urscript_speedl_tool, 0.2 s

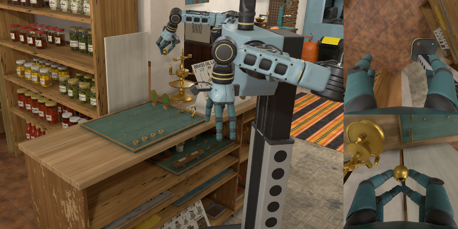R -40 419 2028, -30 89 35, -78 -1 -63, 25, tips 18 -20 130, 19 21 131, -19 7 126, -19 -5 126. L 143 416 955, 0 100 0, -16 0 99, 112, tips 19 66 131, 19 -66 131, -19 -66 131, -19 66 131. Base. Camera 751, 1 37 93, 100 -1 0

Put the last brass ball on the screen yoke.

speedl(in_tool([-0.086, -0.215, -0.032, 0.01, 0.01, 0.04]), a=5) # right
rq_move(232) # right
set_thumb([0.000, 0.000, 0.000]) # right
set_index([0.000, 0.000, 0.000]) # right
set_middle([0.000, 0.000, 0.000]) # right
set_ring([0.000, 0.000, 0.000]) # right
speedl(in_tool([-0.002, 0.000, 0.000, 0.00, 0.00, 0.00]), a=5) # left
rq_move(0) # left
set_thumb([0.000, 0.000, 0.000]) # left
set_index([0.000, 0.000, 0.000]) # left
set_middle([0.000, 0.000, 0.000]) # left
set_ring([0.000, 0.000, 0.000]) # left
set_base([0.000, 0.000, 0.00])
